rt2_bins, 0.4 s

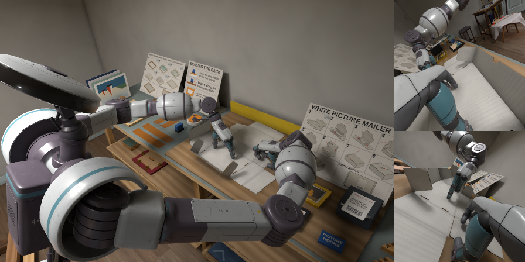R 836 -118 17, 2 20 -98, 10 97 20, 24, tips 24 26 135, 25 87 135, 8 54 93. L 764 75 29, 1 -1 -100, 3 100 -1, 73, tips 21 8 152, 21 -118 154, 9 -54 91. Base. Camera -41 -705 938, 52 64 -57, 73 -68 -9

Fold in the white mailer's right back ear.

0 129 143 155 128 128 128 232 128 131 127 128 128 128 128 128 128 128 128 128 128 128 128 131 128 128 128 128 128 128 128 128 128 128 128 128
